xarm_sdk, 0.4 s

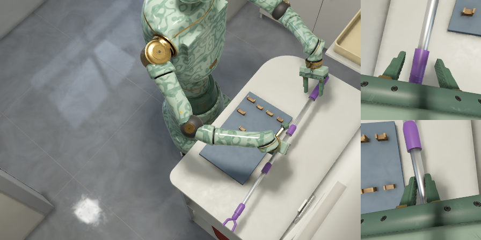R 611 -147 932, 16 47 -87, 98 4 21, 18. L 590 143 950, 41 -39 -83, -91 -5 -42, 60. Base. Camera 778 -807 2503, -34 29 -90, 78 62 -9
right.set_servo_cartesian([611.4, -146.8, 931.7, 166.5, -26.6, 98.8])
right.set_gripper_position(135)
left.set_servo_cartesian([589.9, 143.1, 950.4, -153.0, -21.7, -97.8])
left.set_gripper_position(460)
base.move(0.0, 0.0, 0.0)

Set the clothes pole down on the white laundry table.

right.set_servo_cartesian([609.3, -98.6, 908.6, 169.5, -27.6, 95.5])
right.set_gripper_position(0)
left.set_servo_cartesian([575.5, 185.3, 1011.5, -158.3, -23.1, -97.8])
base.move(0.1, 0.1, 0.0)
